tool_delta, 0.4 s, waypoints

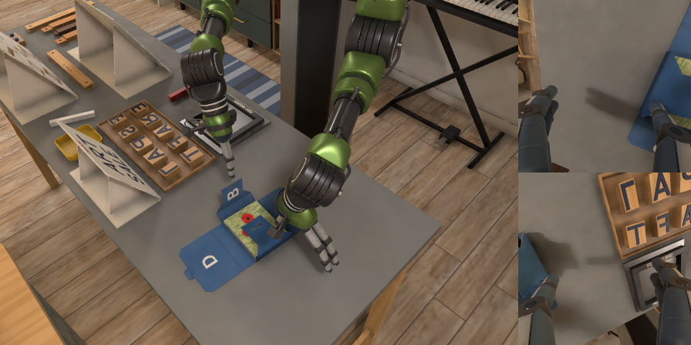R -130 741 749, -12 97 21, -48 -24 84, 126, tips 0 -75 145, 12 74 147, -12 73 147. L 70 787 489, 17 97 -16, -70 23 67, 126, tips 0 74 146, 12 -74 147, -12 -74 147. Base. Camera 845, -3 74 67, 100 3 0

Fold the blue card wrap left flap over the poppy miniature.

R499484512500500500500t500499500i500500500m500500500 L500499503501500500500t500501500i500499500 B501500501
